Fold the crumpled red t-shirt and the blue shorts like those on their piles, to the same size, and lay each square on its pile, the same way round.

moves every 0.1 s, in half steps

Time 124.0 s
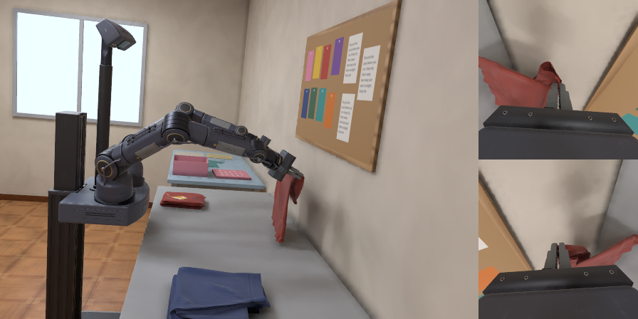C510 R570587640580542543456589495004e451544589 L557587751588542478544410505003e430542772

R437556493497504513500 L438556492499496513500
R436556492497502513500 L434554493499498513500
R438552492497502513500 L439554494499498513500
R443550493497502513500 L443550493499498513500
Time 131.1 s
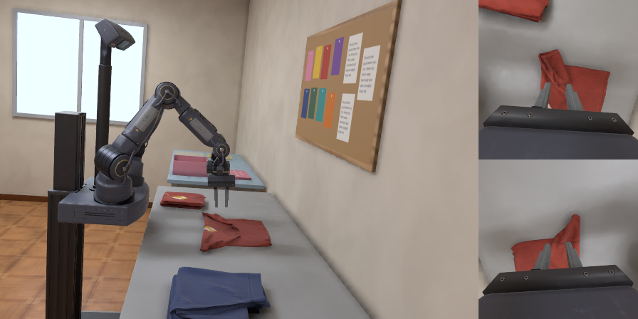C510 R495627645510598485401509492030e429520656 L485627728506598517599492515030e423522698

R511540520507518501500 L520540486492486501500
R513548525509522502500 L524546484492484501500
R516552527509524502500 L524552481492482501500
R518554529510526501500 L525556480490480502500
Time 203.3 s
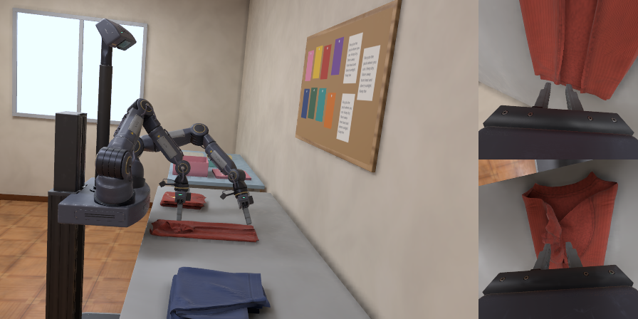C510 R447656679502599485489515598030e393540692 L527656692534586463499540592030e453566754

R500476497509500502500 L482460532515514507500
R504478495507500501500 L478460534516516509500
R504478493506500500500 L471462536518516510500
R505480491504500501500 L466462536518518510500
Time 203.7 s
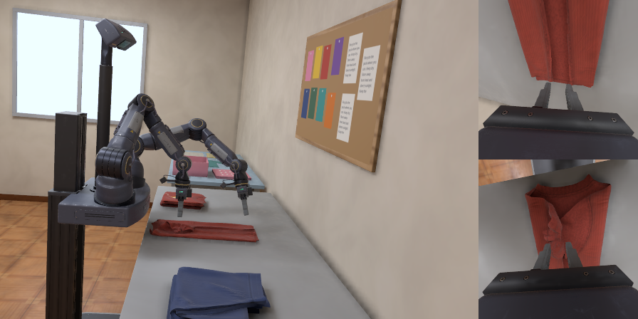C510 R448651679501600490488510599030e395535688 L522648700524592470508529595030e449560756

R506482490504500501500 L460462537516518509500
R509484487504500501500 L454464537516518509500e478460507
R510484485506500500500 L449464538518516510500
R512486484 L444466537518516510500
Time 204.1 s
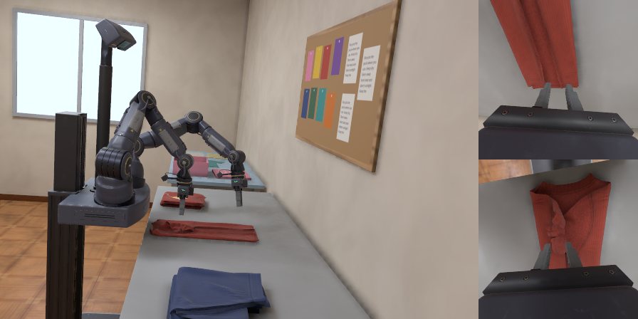C510 R450648676501600494488506599030e397531684 L512641708515597479518518597030e444552759

R513488482506500500500 L441466541518518510500
R514490481 L435468542518518510500
R517490478504500501500 L432470542516516509500
R518492476504500501500 L427472545516516509500
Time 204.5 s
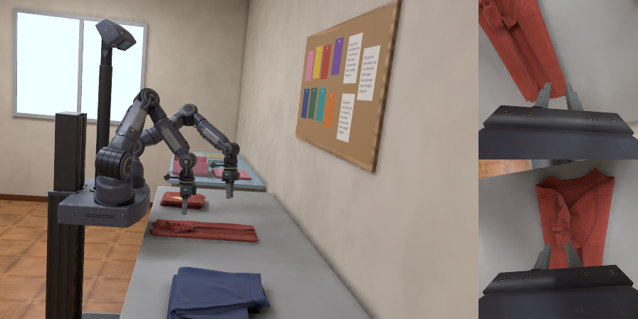C510 R454646672500600497488503599030e402528680 L499634718507599489529508595030e437543762

R517494478506500500500 L428476543516516509500
R514496478e523494488 L435478536515514507500
R513496479503500500500e519498493 L444482528512512508500
R509498487 L458488521509508505500
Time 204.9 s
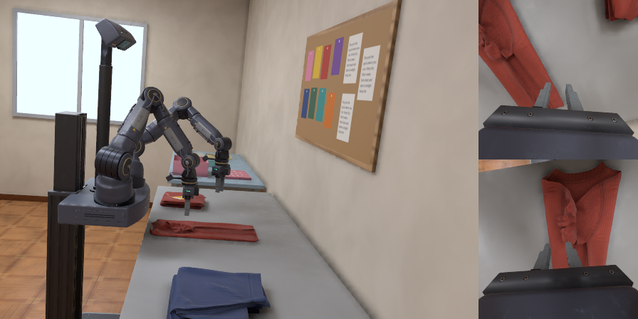C510 R457645668500600499488501599030e407526677 L486630725501600499538501592030e429536765

R505500491 L475494513505504504500
L490496502
hold
hold
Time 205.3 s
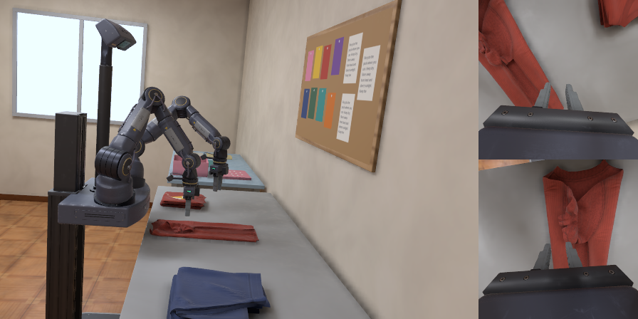C510 R457645668500600499488501599030e408526677 L484630726500600500539500592030e427534765

R487506502
R478516504
R469528505
R466538505
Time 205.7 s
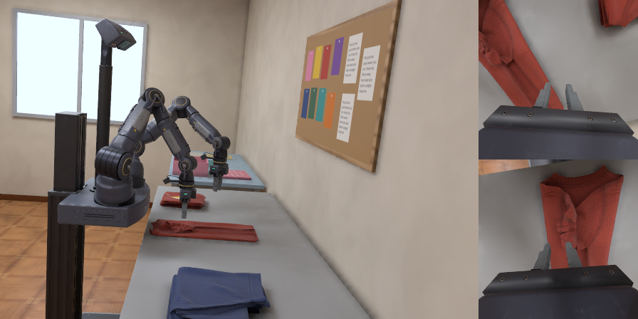C510 R453650669500600499488501599030e408527678 L484630726500600500539500592030e427534765

R466546505
R469552502
R477552499e537524509
R484548497e542526507
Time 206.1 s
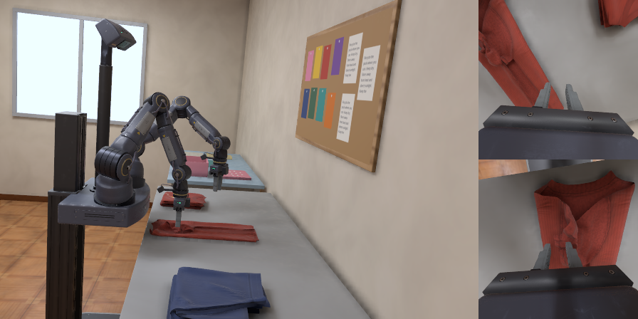C510 R447661670500600499488501599030e413531680 L484630726500600500539500592030e427534765

R491540498e540522503
R494532498e534518500
R496518499e521512500
Re508504499
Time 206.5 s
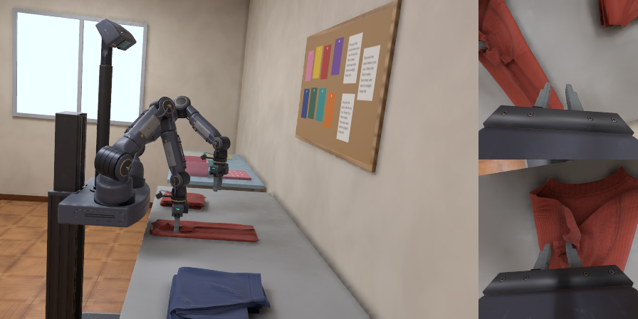C510 R447666670500600499488501599030e420535680 L484630726500600500539500592030e427534765

hold
hold
R499500502500500500493
R498500506500500500485
R498498509
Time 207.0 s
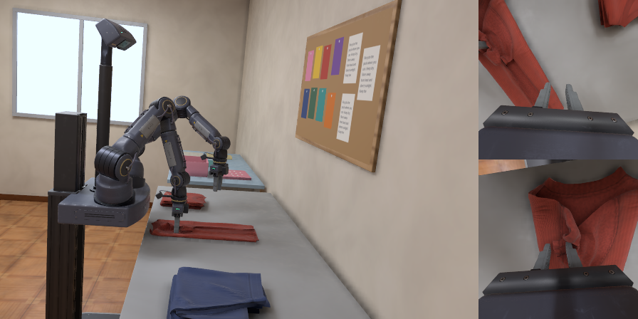C510 R446666670500600499488501599030e419535681 L484630726500600500539500592030e427534765

R498498509502500501470
R498498509
R498500506501500498500
R497500503
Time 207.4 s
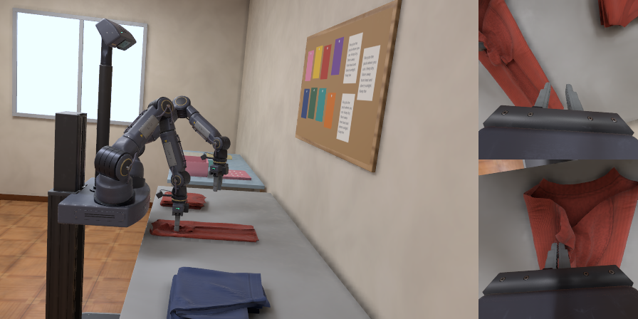C510 R446666672500600500488500599002e418535682 L484630726500600500539500592030e427534765

hold
hold
hold
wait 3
R498486506
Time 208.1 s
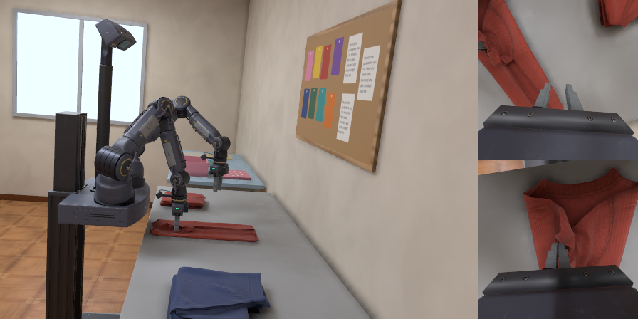C510 R446666673500600500488500599002e418535681 L484630726500600500539500592030e427534765

R497474513
R497472516
R497476519e457498513
R497478521
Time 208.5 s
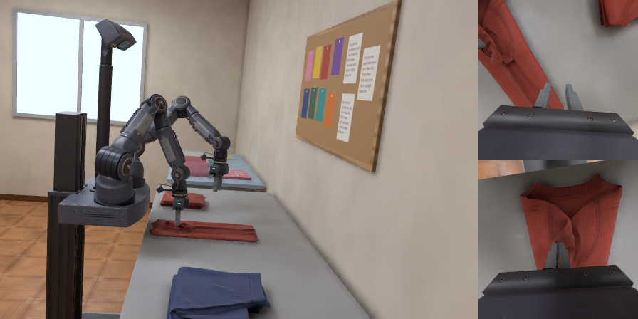C510 R446661677500600500488500599002e410533683 L484630726500600500539500592030e427534765

R495480524
R493482526
R495484527
R497490516
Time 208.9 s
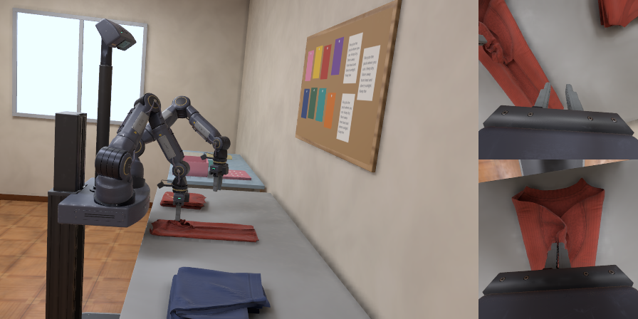C510 R445657682500600500488500599002e402533685 L484630726500600500539500592030e427534765

hold
hold
hold
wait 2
R497500500
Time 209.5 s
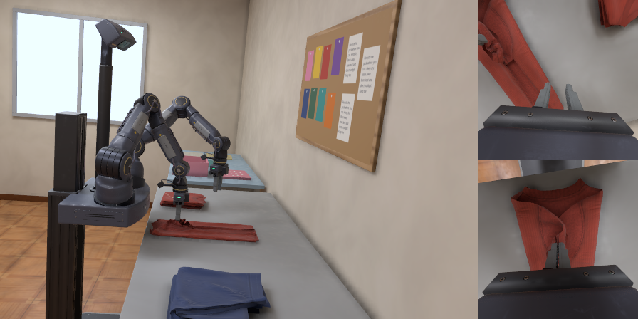C510 R445657683500600500488500599002e402533685 L484630726500600500539500592030e427534765

R496502510
R496504523
R495506527
R495508527499500502500
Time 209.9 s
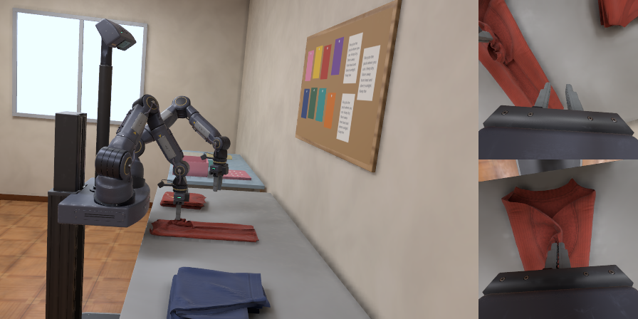C510 R444658687500600500488500599002e400535687 L484630726500600500539500592030e427534765

R495508524494500500500
R494510522489500498500
R494512519484500497500
R496514517481500497500
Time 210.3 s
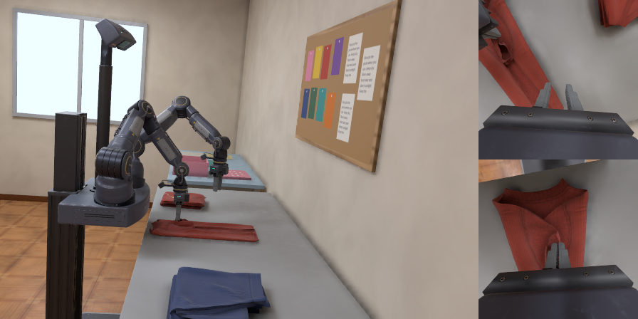C510 R444661692501600491488510599002e393542692 L484630726500600500539500592030e427534765

R497518516479500497500
R495520515479500497500
hold
R497502500
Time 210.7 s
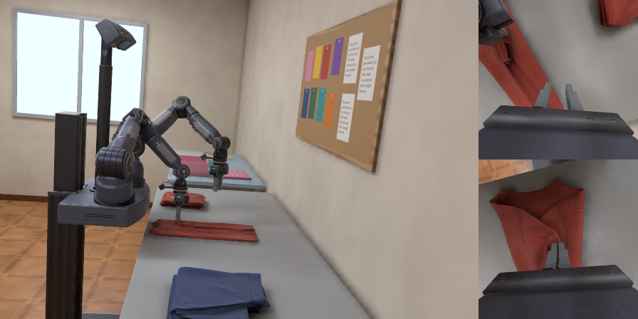C510 R443664695503598479488521597002e387552698 L484630727500600500539500592030e427534765

hold
R498500499500500500500
hold
R500500497
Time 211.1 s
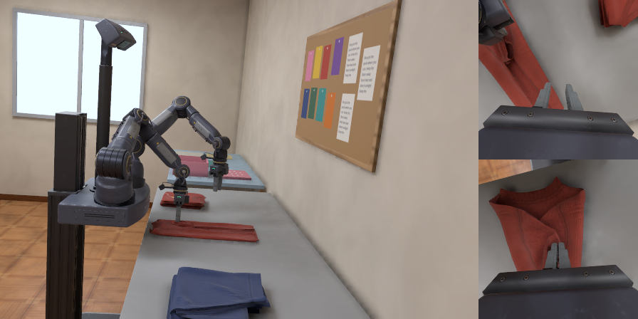C510 R443664695502598479488521597002e387552698 L484630726500600500539500592030e427534765

R499500492e496502502
R499502486
R499502483
R500502484
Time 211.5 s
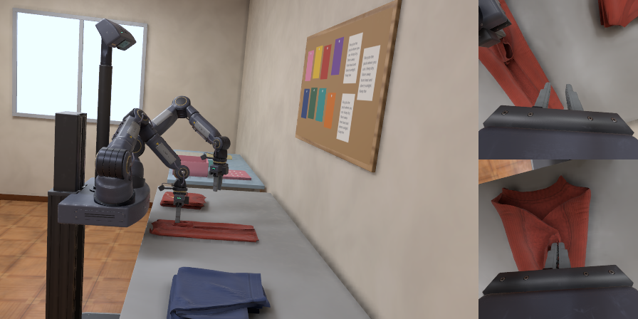C510 R444665693502598479488521597002e387552698 L484630726500600500539500592030e427534765

R499500489
R500500494
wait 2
R498498499500500500510
R497498500500500500514
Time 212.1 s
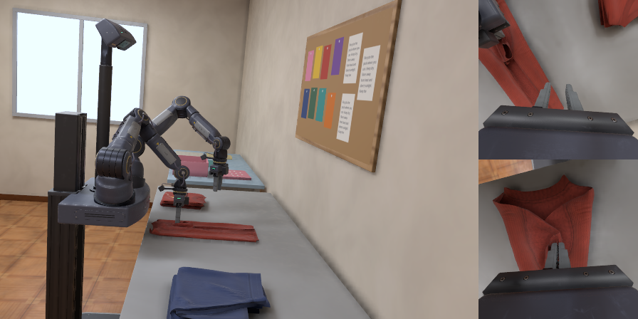C510 R444665692502598479488521597002e388551698 L484630726500600500539500592030e427534765

R499498502
R499500502500500500522
hold
hold
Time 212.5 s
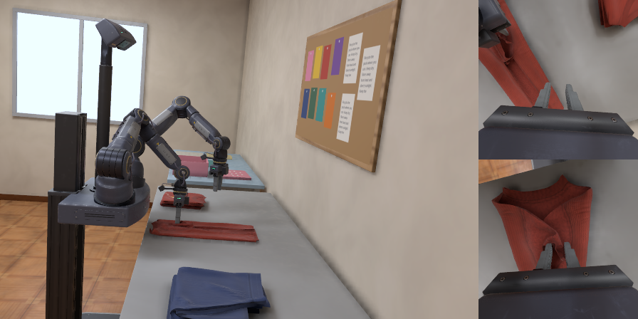C510 R444665692502598479488521597024e387552698 L484630726500600500539500592030e427534765

R498498499
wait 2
R498498499
R498492499506500500500
R497484500511500499503
R499476502517500502500
